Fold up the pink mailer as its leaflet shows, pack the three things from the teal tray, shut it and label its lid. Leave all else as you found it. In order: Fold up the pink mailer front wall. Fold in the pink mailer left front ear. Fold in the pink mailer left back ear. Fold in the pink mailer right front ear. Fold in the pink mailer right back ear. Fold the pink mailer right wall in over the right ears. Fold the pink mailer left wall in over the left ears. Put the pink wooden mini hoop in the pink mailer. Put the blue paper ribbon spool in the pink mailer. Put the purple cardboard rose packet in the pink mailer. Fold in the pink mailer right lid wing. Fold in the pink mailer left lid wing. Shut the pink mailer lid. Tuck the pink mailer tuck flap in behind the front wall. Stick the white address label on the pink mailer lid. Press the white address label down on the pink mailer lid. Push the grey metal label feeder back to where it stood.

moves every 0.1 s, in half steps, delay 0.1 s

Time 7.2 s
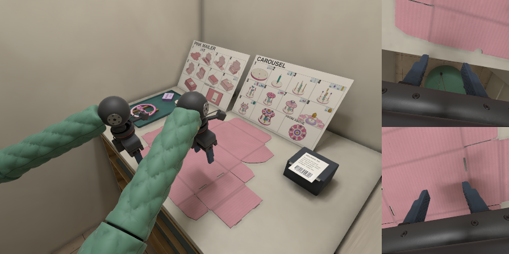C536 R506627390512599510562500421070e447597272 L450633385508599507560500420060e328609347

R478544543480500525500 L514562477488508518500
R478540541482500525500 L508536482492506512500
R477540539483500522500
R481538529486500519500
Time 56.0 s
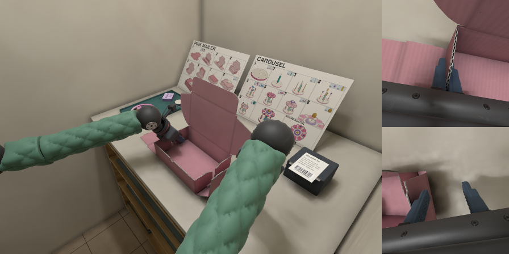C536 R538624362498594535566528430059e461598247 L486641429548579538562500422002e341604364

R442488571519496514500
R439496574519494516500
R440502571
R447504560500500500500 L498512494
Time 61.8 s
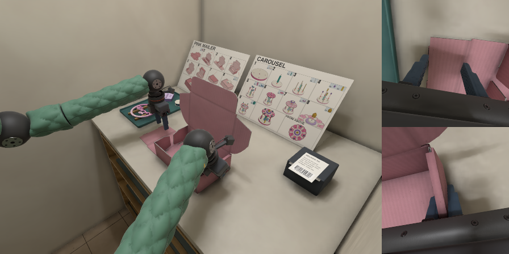C536 R521642381535589530565500424009e448602251 L462641453504600496556494418060e352592390

L497498499500500500500
hold
L501496497
L500504494500498500500
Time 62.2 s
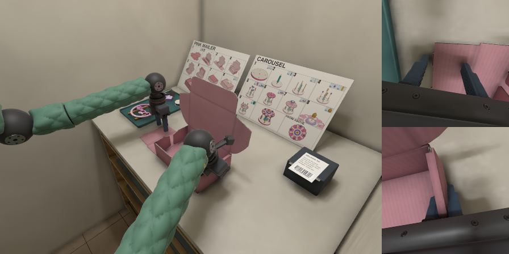C536 R521642382535589530565500424009e448602252 L462642453504600495556494417060e352592390

L501512491
L503510490
L504502490
L508498488
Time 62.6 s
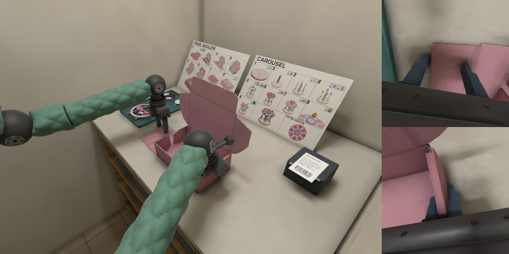C536 R521642382535589530565500424009e448602251 L462644452504600495557494418060e352593389

L508498488
hold
L506498489499500498500
hold
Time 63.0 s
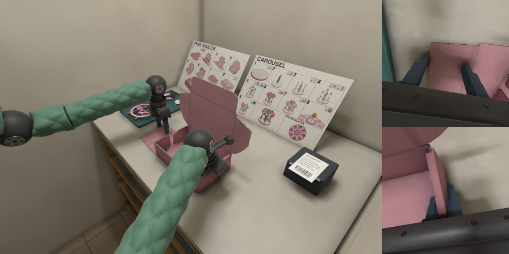C536 R521642382535589529565500424009e448602251 L462644452503600496557495418061e352593388

L506496489501500497500
L506496489506502489500
L506496489511502478500
L504496488515502473500
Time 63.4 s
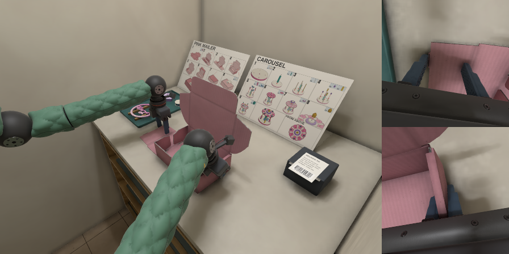C536 R522642382535589529565500424009e448602251 L463643452508600500557496418061e348594386

L504494490515498473500
L507494491510486481500
L512496491502476488500
L512496493498482494500
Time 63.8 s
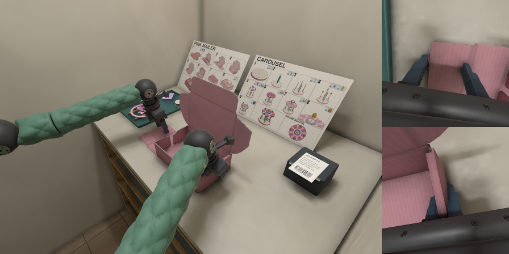C536 R522642381535589529565500424009e448602251 L463643452522597511562495422061e343598380

L507498491495492498500
L504492490489500494500
L504486490480502488500
L504480490474506484500
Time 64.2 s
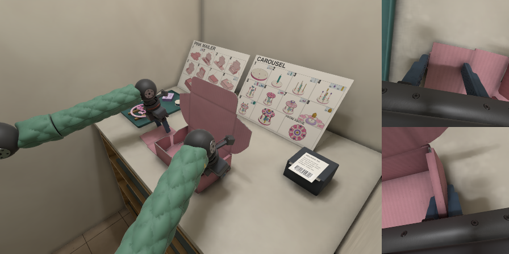C536 R522642381535589530565500424009e448602251 L463642452524597508566490426061e344598380

L504476490473508485500
L506472487475510491500
L509462484481510495500
L515444479488508496500
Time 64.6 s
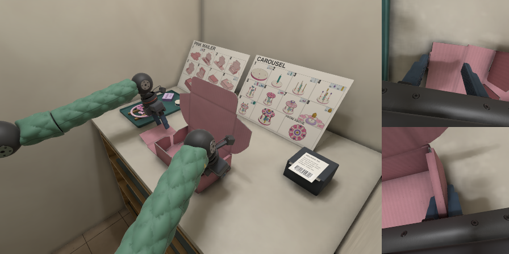C536 R522642381535589530565500424009e448602251 L463637451531594490561472426061e345597382

L519428473
L525424466497504499500
L531428460
L538434455
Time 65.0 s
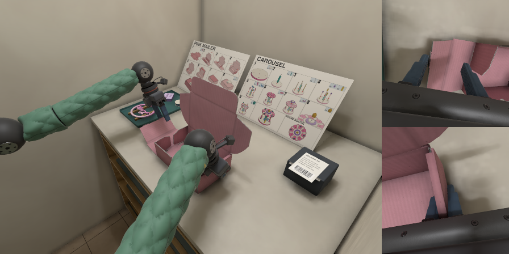C536 R522642381535589529565500424009e448602251 L467623446532594486559469425060e349596383

L542440449
L547450445500500500500
L551460439501500502500
L553472438503500503500
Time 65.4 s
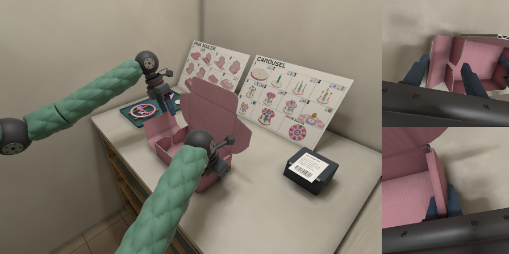C536 R522642381535589529565500424009e448602252 L476612436531594487559470425060e356596381

L553484438506500504500
L551498439507498506500
L552510436507498506500
L551526439509498507500
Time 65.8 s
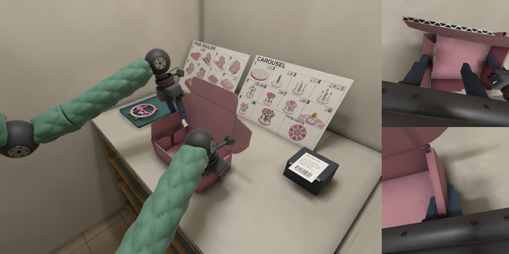C536 R522642381535589529565500424009e448602252 L487610424528596491561475424060e364596377

L547544445509498507500
L536564455509498507500
L524574469509498507500
L512550482
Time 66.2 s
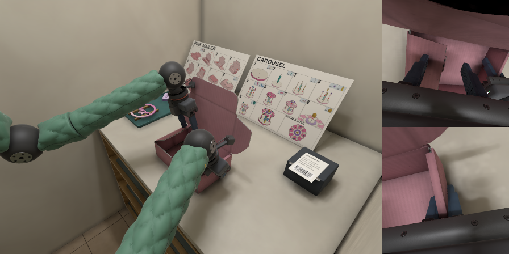C536 R522642381535589529565500424009e448602252 L496620414522597498563484424060e369597372

L505522491501500502500
hold
L496494501
L488464509
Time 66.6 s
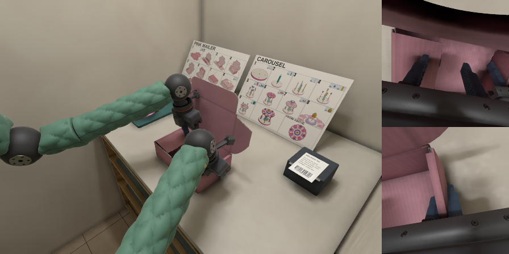C536 R522642381535589529565500424009e448602252 L497625412520598500563487424060e369597371

L478434522497500497500
L466424539
L454432551497502497500
L444452564497502497500
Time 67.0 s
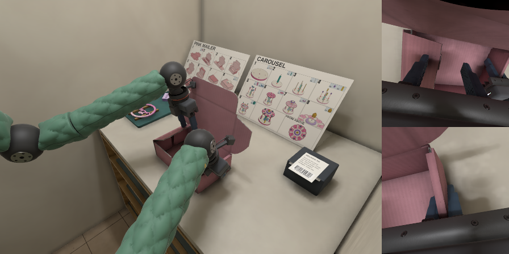C536 R522642381535589529565500424009e448602252 L492613418522598499563485424060e366595377

L439470568497500497500
L436484571497500497500
L437492573496502495500
L437500573498502494500
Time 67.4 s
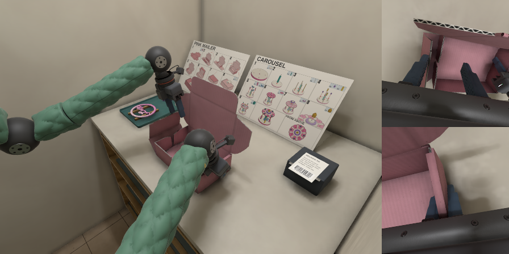C536 R522642381535589529565500424009e448602252 L479608433524597496562481424060e357594384

L437506573501500493500
L438510570503500490500
L441510567504500490500
L461506543
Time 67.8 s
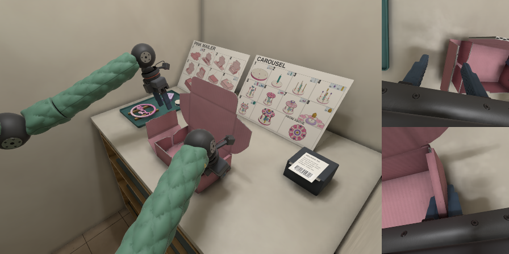C536 R522642381535589529565500424009e448602251 L466609448530595496560477423060e345594388

hold
hold
L503496497500500500500
hold
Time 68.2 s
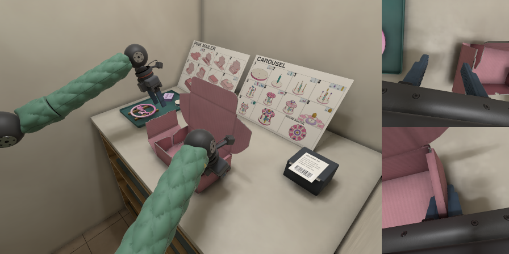C536 R522642381535589530565500424009e448602251 L463610452532595497560477423060e343594388

L499504498
L502534495
L506562489499502498500
L518568475497502497500
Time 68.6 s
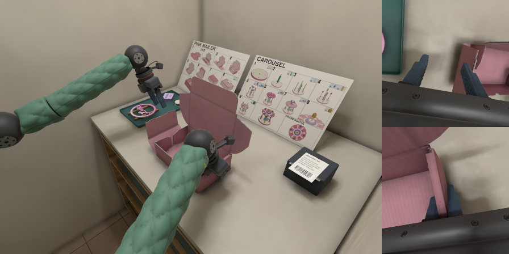C536 R522642382535589530565500424009e448602251 L463615452532595496560477423060e343595387

L531550464494502496500
L545522445490502491500e536514466
L554496435486504486500e543512463
L562490428483506483500
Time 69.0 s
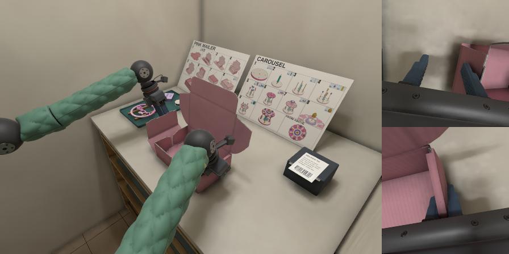C536 R522642382535589530565500424009e448602251 L470624444537593490557469424060e348598380

L563496427483506483500
L560502429
L555502433500500500500
L535506454511496506500
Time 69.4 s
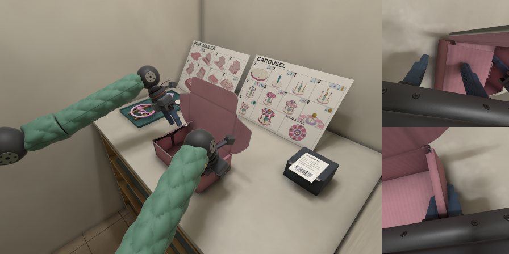C536 R522642382535589530565500424009e448602252 L483623429544588481551458425060e355600372

L513510473522494511500
L500512485527492513500
L500514489529492512500
L501516493528492510500
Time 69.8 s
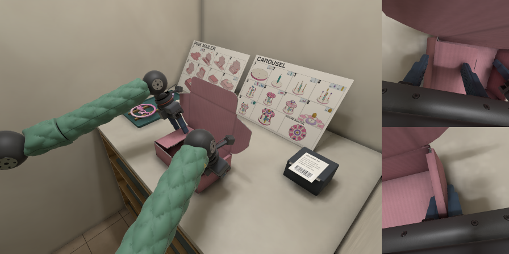C536 R522642382535589530565500424009e448602252 L486626424537593496558474423060e355600370

L502522495529492512500
L502534495527492513500
L500546496524492512500
L496556495516494509500
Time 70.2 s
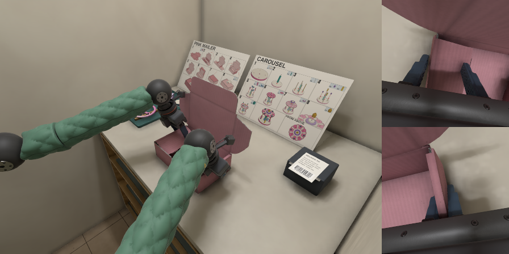C536 R522642382535589530565500424009e448602252 L487632423529594517564494423060e355601369

L496558495
L497540497503498501500
hold
hold
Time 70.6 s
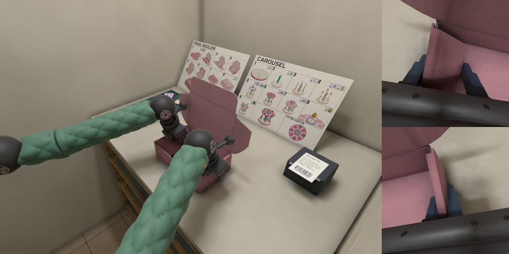C536 R522642382535589530565500424009e448602252 L486641423526594523566500425060e354602367

hold
L486498514500500500460
L474498527500500500460
L476496527500500500460
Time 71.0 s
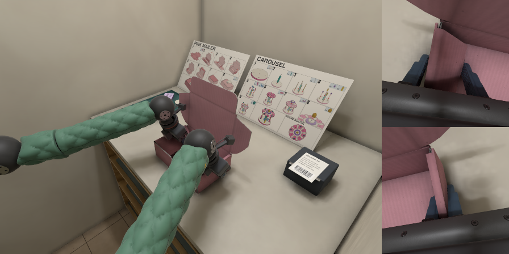C536 R521642382534589531566501424009e448602252 L484642425526594522566500424044e352602368

L486496514501500502465
hold
L498496501503500501500
hold
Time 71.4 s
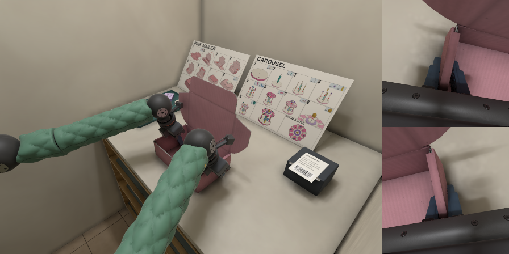C536 R521642382534589530565500424009e448602252 L482642427525594522566500425010e351602369

R501518497 L502496495501500497500
L504502494510500487500
L505508496519502477500
L504512494516502481497
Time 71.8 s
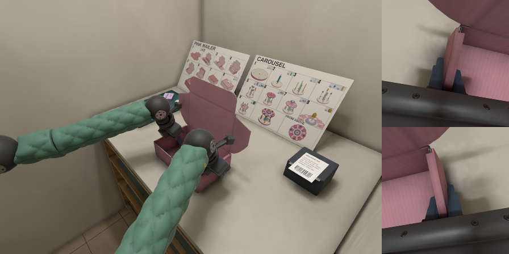C536 R521642382534589530566500425009e448602252 L483642428531591528566501425010e348603367

L501520493508502488506
L501528491505502491500
L501534491
L501536491506502493500
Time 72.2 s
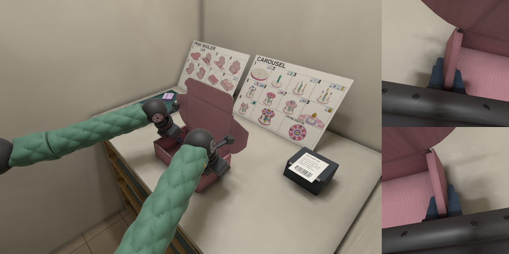C536 R521642382534589530566500425009e448602252 L483642428533589530566501425010e347603367

hold
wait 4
L501534491505502491500
hold
hold
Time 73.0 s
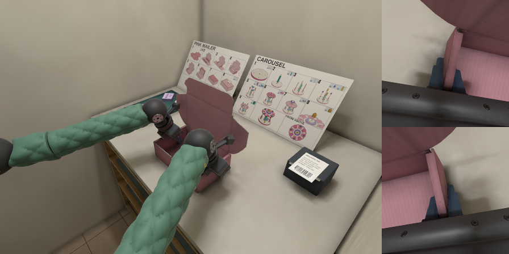C536 R521642382534589530566500425009e448602252 L483642428533589530566501425009e348603367

R503518497504502494521 L501534491505502491521
hold
hold
hold
R502504499 L501524493
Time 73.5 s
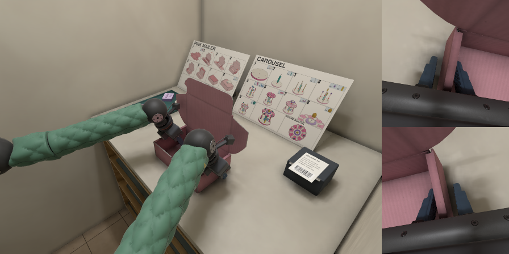C536 R522642382535589530565500424030e448602252 L483642428534590529566500424030e348603367

R503478501505500496500 L501506493
R503466501 L501488493
R500470500 L500470494
L499466496
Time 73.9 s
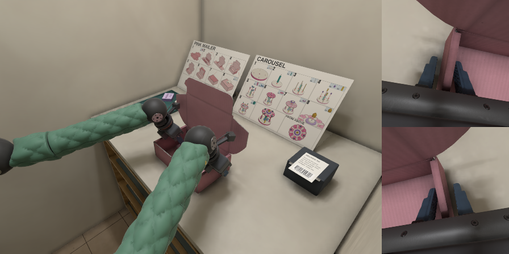C536 R522638383536588531565500424030e448603251 L483640428535589530565500424030e346604366

R496492495 L499474496
hold
hold
hold
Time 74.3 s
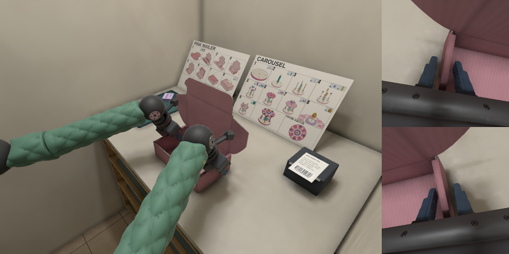C536 R522637382536588532565500424030e448602251 L483637427537588532565500424030e345603366

L501500497
hold
R501500497 L500500496
hold
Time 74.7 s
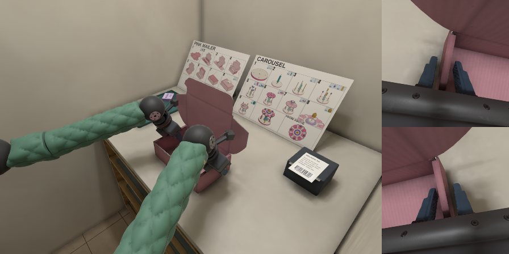C536 R522638383536588532565500424030e448602251 L483638427537587532565500424030e345603366

hold
hold
R483458483 L483458483
R466420468 L466418468
R459402456 L455400464500496500500
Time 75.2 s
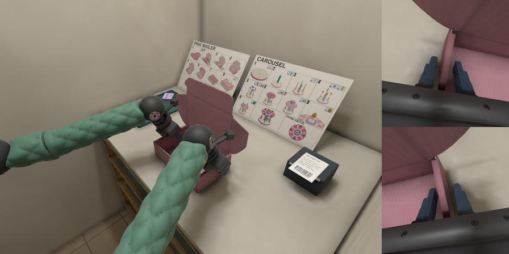C536 R520632381536588532565500424030e446603249 L481632425537587532565500424030e342604365

R459412447e501506470 L453408469499490503500
R468442425498500501500 L456436487497480503500
R473478401497498503500 L461466505495468504500
R478496386495498504500 L462482513493462505500
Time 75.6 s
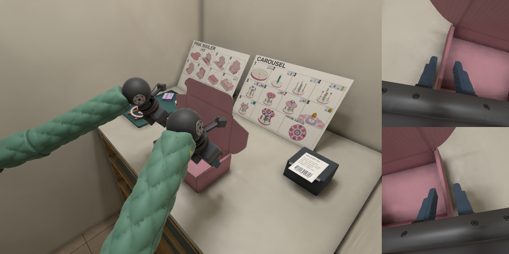C536 R512617368536588532565500424030e444606236 L472617421533588534573499431030e340605362

R478498386495500504500 L462484513495462504500
R477498389497500503500 L462484513495462504500
R475500385497500503500 L459484516495462504500
R476498387495500504500 L456484520494462502500
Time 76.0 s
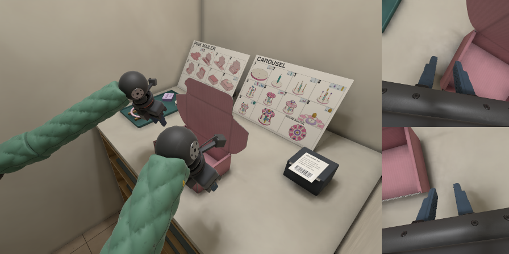C536 R508617345534589530566500425030e439607216 L464614424520591537589499454030e344606356

R479498394495500504500 L452488526494462502500
R486498432 L449490529497462503500
R493500473 L445494535497462503500
L443496540496462501500e508500499
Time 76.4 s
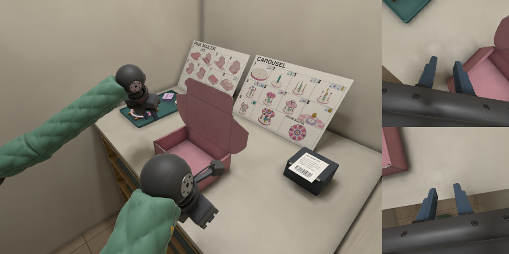C536 R504617327532590528566500425030e436606203 L454611430508592538598499480030e346607353

R499500503 L437498547498462501500
R499498503500500500500 L430500552499462503500
L428502552501462502500
L424502558500462500500
